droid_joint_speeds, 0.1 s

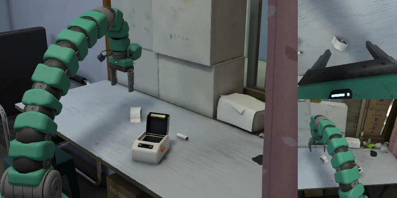R joints -38 14 6 10 -10 33 28, 585 288 142, 0 0 -100, 0 100 0, 110. Torso joints 85. Camera -352 -1006 677, 60 72 -35, 76 -65 -3

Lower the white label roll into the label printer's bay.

[0.04, -0.04, 0.01, 0.07, -0.04, -0.07, -0.19, 0.36, 0.003]
